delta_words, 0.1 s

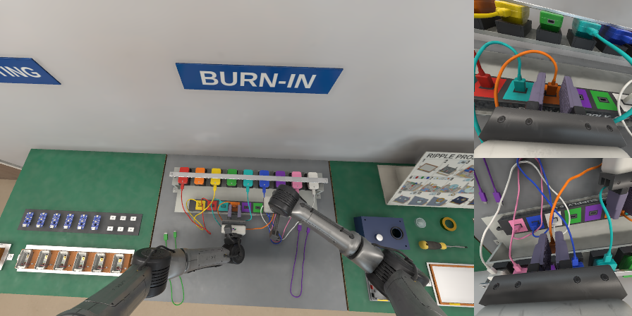R 140 788 104, 0 100 0, -100 0 5, 11. L -9 880 115, 5 5 100, 100 0 -5, 26. Base. Head 0 69. Camera 942, 0 93 36, 100 0 0

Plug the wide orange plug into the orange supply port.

R right 0 close 11 L left 1 up 1 near 10 tipnear 2
